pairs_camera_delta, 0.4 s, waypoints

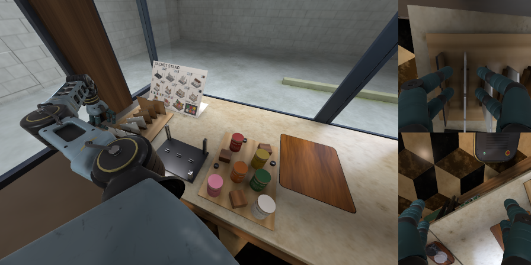R 427 296 36, 0 71 71, -57 -58 58, 112, tips 19 -66 131, 19 66 131, -19 66 131, -19 -66 131. L -486 -46 701, 0 71 70, 35 -66 66, 33, tips 19 25 131, 19 -25 131, -19 -25 131, -19 24 131. Base. Head 55 45. Camera 569, 0 -71 -71

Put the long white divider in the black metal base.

R: position x=+0 y=+0 z=+0 | L: position x=+3 y=+10 z=+10 rotation rx=+0.1 ry=-0.2 rz=+0.2 grip=-11 thumb thumb_x=+0 thumb_y=-5 thumb_z=+0 index index_x=+0 index_y=+6 index_z=+0 middle middle_x=+0 middle_y=+6 middle_z=+0 ring ring_x=+0 ring_y=-4 ring_z=+0 | base forward=+0 left=+0 turn_left=+0.0
